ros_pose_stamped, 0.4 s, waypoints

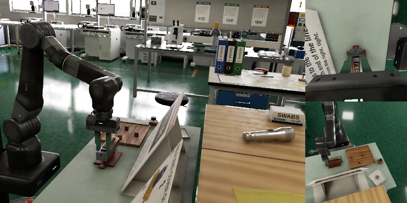R 501 -155 78, 0 0 -100, -100 1 0, 26. Camera 833 -1041 577, -17 93 -32, 98 19 6
pose: {position: {x: 0.5008, y: -0.1554, z: 0.0785}, orientation: {x: -0.704, y: 0.710, z: 0.000, w: 0.003}}
gripper: {position: 0.0262}

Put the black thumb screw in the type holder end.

pose: {position: {x: 0.5012, y: -0.1534, z: 0.0889}, orientation: {x: -0.707, y: 0.707, z: -0.001, w: -0.002}}
gripper: {position: 0.0402}
